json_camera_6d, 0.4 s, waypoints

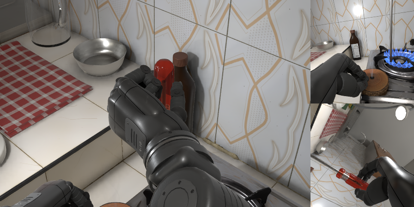R 9 -21 567, 35 -55 76, -94 -23 26, 17, tips 15 31 124, 24 63 125, 6 63 125, -10 43 56, -22 41 51. L -103 195 723, 63 52 57, -26 84 -48, 0, tips 14 -42 123, 22 -51 126, 4 -50 125, -13 -51 122, -28 -53 109. Base. Camera 626, 0 -79 -61
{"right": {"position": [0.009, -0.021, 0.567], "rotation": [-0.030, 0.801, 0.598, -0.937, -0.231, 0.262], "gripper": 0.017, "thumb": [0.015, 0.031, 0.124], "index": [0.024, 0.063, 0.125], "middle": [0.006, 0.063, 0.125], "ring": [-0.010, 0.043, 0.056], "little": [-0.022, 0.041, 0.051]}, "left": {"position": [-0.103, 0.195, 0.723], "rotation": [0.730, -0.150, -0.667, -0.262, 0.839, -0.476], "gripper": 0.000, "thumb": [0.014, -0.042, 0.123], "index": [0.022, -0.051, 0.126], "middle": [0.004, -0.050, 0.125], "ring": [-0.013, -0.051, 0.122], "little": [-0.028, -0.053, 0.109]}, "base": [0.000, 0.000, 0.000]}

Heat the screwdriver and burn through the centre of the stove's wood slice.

{"right": {"position": [-0.057, -0.017, 0.567], "rotation": [-0.032, 0.798, 0.602, -0.988, -0.117, 0.103], "gripper": 0.002, "thumb": [0.018, 0.056, 0.115], "index": [0.021, 0.050, 0.121], "middle": [0.006, 0.050, 0.120], "ring": [-0.010, 0.043, 0.056], "little": [-0.022, 0.041, 0.051]}, "left": {"position": [-0.103, 0.199, 0.725], "rotation": [0.730, -0.150, -0.667, -0.262, 0.839, -0.476], "gripper": 0.000, "thumb": [0.014, -0.044, 0.123], "index": [0.021, -0.048, 0.125], "middle": [0.004, -0.050, 0.125], "ring": [-0.013, -0.051, 0.122], "little": [-0.028, -0.053, 0.109]}, "base": [0.000, 0.000, 0.000]}
